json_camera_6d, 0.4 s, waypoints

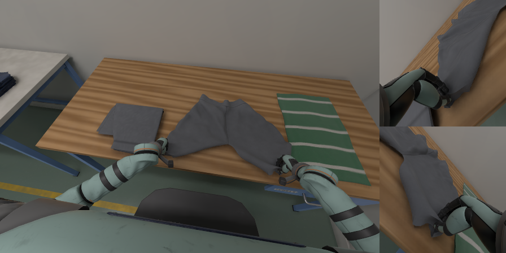R 380 175 652, 0 55 84, 16 -83 54, 8, tips 13 30 104, 17 50 105, 4 50 106. L -113 111 695, 0 55 84, -15 83 -54, 7, tips 12 -30 104, 18 -50 105, 3 -50 105. Base. Head 8 55. Camera 1475, 0 -55 -84
{"right": {"position": [0.380, 0.175, 0.652], "rotation": [-0.987, -0.131, 0.088, 0.158, -0.828, 0.538], "gripper": 0.008, "thumb": [0.013, 0.030, 0.104], "index": [0.017, 0.050, 0.105], "middle": [0.004, 0.050, 0.106]}, "left": {"position": [-0.113, 0.111, 0.695], "rotation": [0.988, 0.128, -0.085, -0.153, 0.828, -0.539], "gripper": 0.007, "thumb": [0.012, -0.030, 0.104], "index": [0.018, -0.050, 0.105], "middle": [0.003, -0.050, 0.105]}, "base": [0.000, 0.000, 0.000], "head": [0.140, 0.962]}

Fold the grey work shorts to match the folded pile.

{"right": {"position": [0.380, 0.175, 0.654], "rotation": [-0.987, -0.132, 0.088, 0.159, -0.828, 0.538], "gripper": 0.020, "thumb": [0.013, 0.021, 0.105], "index": [0.018, 0.057, 0.105], "middle": [0.004, 0.057, 0.106]}, "left": {"position": [-0.113, 0.112, 0.697], "rotation": [0.988, 0.127, -0.086, -0.153, 0.828, -0.539], "gripper": 0.021, "thumb": [0.013, -0.021, 0.105], "index": [0.017, -0.057, 0.105], "middle": [0.003, -0.057, 0.105]}, "base": [0.000, 0.000, 0.000], "head": [0.141, 0.961]}
